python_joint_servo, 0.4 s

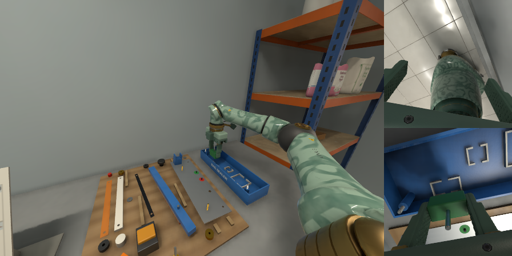R joints 127 74 -102 78 -127 120 -107, 528 -544 89, 0 1 -100, -94 34 0, 49. L joints 65 96 -38 144 142 -116 119, 330 349 63, -7 -1 -100, 49 -87 -3, 110. Torso joints 154. Base. Head -46 20. Camera 222 -67 424, 65 -67 -35, -72 -70 0
right.servo_j([2.224, 1.297, -1.783, 1.367, -2.209, 2.088, -1.867])
right.gripper.move(0.049)
left.servo_j([1.132, 1.670, -0.657, 2.512, 2.471, -2.023, 2.072])
left.gripper.move(0.110)
torso.move(0.154)
base.move(0.000, 0.000, 0.000)
head.move(-0.800, 0.355)

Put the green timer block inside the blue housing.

right.servo_j([2.208, 1.298, -1.778, 1.355, -2.192, 2.068, -1.868])
right.gripper.move(0.039)
left.servo_j([1.131, 1.669, -0.657, 2.512, 2.471, -2.024, 2.073])
